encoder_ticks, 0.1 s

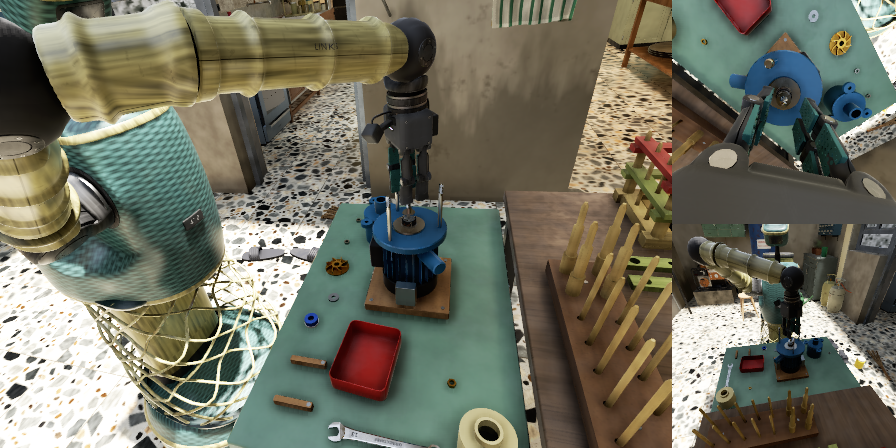R joints 127 16 66 92 -54 -79 24, 715 80 253, 0 0 -100, -65 76 0, 37. Torso joints 448. Camera 891 -493 597, -42 71 -57, 89 43 -13
3498,2234,2799,3095,1434,1146,2319,37,448

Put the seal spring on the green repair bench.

3480,2234,2784,3115,1415,1179,2331,37,448
